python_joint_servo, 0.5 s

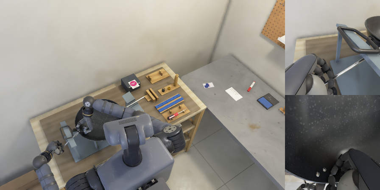R joints 54 0 -52 66 72 -96 156, 515 124 180, -8 87 -49, -43 -47 -77, 0, tips 18 36 106, 19 55 108, 6 45 63, -10 43 56, -22 42 51. L joints 2 24 6 101 57 -66 10, 508 245 104, -1 -61 -80, -100 0 2, 0, tips 16 -42 105, 19 -56 107, 7 -45 63, -10 -43 56, -22 -41 51. Torso joints 772. Base. Camera -297 180 1478, 52 -33 -78, -51 -86 2
right.servo_j([0.948, 0.004, -0.910, 1.150, 1.265, -1.672, 2.730])
right.gripper.move(0.000)
right.move_thumb(0.018, 0.036, 0.106)
right.move_index(0.019, 0.055, 0.108)
right.move_middle(0.006, 0.045, 0.063)
right.move_ring(-0.010, 0.043, 0.056)
right.move_little(-0.022, 0.042, 0.051)
left.servo_j([0.037, 0.418, 0.105, 1.760, 0.992, -1.155, 0.166])
left.gripper.move(0.000)
left.move_thumb(0.016, -0.042, 0.105)
left.move_index(0.019, -0.056, 0.107)
left.move_middle(0.007, -0.045, 0.063)
left.move_ring(-0.010, -0.043, 0.056)
left.move_little(-0.022, -0.041, 0.051)
torso.move(0.772)
base.move(0.000, 0.000, 0.000)

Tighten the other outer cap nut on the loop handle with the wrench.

right.servo_j([0.948, 0.000, -0.911, 1.145, 1.265, -1.670, 2.729])
right.move_thumb(0.018, 0.039, 0.105)
right.move_index(0.019, 0.051, 0.106)
right.move_ring(-0.010, 0.043, 0.055)
right.move_little(-0.021, 0.041, 0.052)
left.servo_j([0.234, 0.490, -0.003, 1.579, 1.090, -1.422, 0.214])
left.gripper.move(0.001)
left.move_thumb(0.019, -0.063, 0.088)
left.move_index(0.027, -0.026, 0.076)
left.move_ring(-0.011, -0.042, 0.056)
left.move_little(-0.021, -0.041, 0.052)
